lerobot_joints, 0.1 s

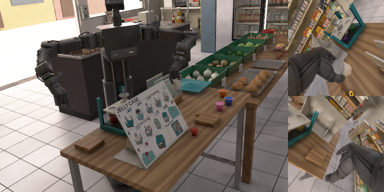R joints 99 69 -110 63 123 -51 -43, 574 -498 227, 0 1 -100, 91 43 0, 47, tips 13 -2 104, 13 80 105, 5 36 62, -8 34 55, -18 33 50. L joints 77 55 -82 102 90 -52 -29, 539 166 207, 16 6 -99, -34 94 0, 31, tips 13 -8 105, 13 -66 105, 5 -38 53, -8 -35 48, -18 -35 43. Torso joints 776. Base. Camera 1938 -617 763, -86 35 -37, 40 91 -8
{"right_j1.pos": 99.0, "right_j2.pos": 68.8, "right_j3.pos": -110.5, "right_j4.pos": 62.8, "right_j5.pos": 123.4, "right_j6.pos": -50.9, "right_j7.pos": -43.0, "right_grip.pos": 58, "right_thumb_x.pos": 12.6, "right_thumb_y.pos": -1.5, "right_thumb_z.pos": 104.1, "right_index_x.pos": 12.5, "right_index_y.pos": 79.6, "right_index_z.pos": 105.2, "right_middle_x.pos": 5.3, "right_middle_y.pos": 36.4, "right_middle_z.pos": 61.9, "right_ring_x.pos": -8.1, "right_ring_y.pos": 34.1, "right_ring_z.pos": 55.4, "right_little_x.pos": -18.0, "right_little_y.pos": 32.5, "right_little_z.pos": 49.9, "left_j1.pos": 76.8, "left_j2.pos": 54.6, "left_j3.pos": -81.9, "left_j4.pos": 102.0, "left_j5.pos": 90.0, "left_j6.pos": -51.7, "left_j7.pos": -29.1, "left_grip.pos": 38, "left_thumb_x.pos": 12.7, "left_thumb_y.pos": -8.5, "left_thumb_z.pos": 104.8, "left_index_x.pos": 13.1, "left_index_y.pos": -65.9, "left_index_z.pos": 105.5, "left_middle_x.pos": 5.1, "left_middle_y.pos": -37.6, "left_middle_z.pos": 52.8, "left_ring_x.pos": -7.9, "left_ring_y.pos": -34.5, "left_ring_z.pos": 47.9, "left_little_x.pos": -18.0, "left_little_y.pos": -34.9, "left_little_z.pos": 43.2, "t1.pos": 776.3, "forward.pos": 0.0, "left.pos": 0.0, "turn_left.pos": 0.0}

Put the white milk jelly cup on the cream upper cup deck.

{"right_j1.pos": 99.2, "right_j2.pos": 68.8, "right_j3.pos": -110.5, "right_j4.pos": 62.9, "right_j5.pos": 123.3, "right_j6.pos": -51.1, "right_j7.pos": -42.9, "right_grip.pos": 58, "right_thumb_x.pos": 12.4, "right_thumb_y.pos": -1.5, "right_thumb_z.pos": 104.1, "right_index_x.pos": 13.2, "right_index_y.pos": 79.7, "right_index_z.pos": 105.1, "right_middle_x.pos": 5.4, "right_middle_y.pos": 36.4, "right_middle_z.pos": 62.0, "right_ring_x.pos": -8.0, "right_ring_y.pos": 33.8, "right_ring_z.pos": 54.6, "right_little_x.pos": -17.5, "right_little_y.pos": 32.4, "right_little_z.pos": 49.6, "left_j1.pos": 85.4, "left_j2.pos": 53.3, "left_j3.pos": -80.6, "left_j4.pos": 103.3, "left_j5.pos": 94.0, "left_j6.pos": -58.7, "left_j7.pos": -24.6, "left_grip.pos": 19, "left_thumb_x.pos": 13.6, "left_thumb_y.pos": -18.0, "left_thumb_z.pos": 103.7, "left_index_x.pos": 13.9, "left_index_y.pos": -56.0, "left_index_z.pos": 104.4, "left_middle_x.pos": 5.1, "left_middle_y.pos": -37.1, "left_middle_z.pos": 53.0, "left_ring_x.pos": -8.4, "left_ring_y.pos": -35.0, "left_ring_z.pos": 47.4, "left_little_x.pos": -17.6, "left_little_y.pos": -34.6, "left_little_z.pos": 43.5, "t1.pos": 775.0, "forward.pos": 0.1, "left.pos": 0.0, "turn_left.pos": 0.0}
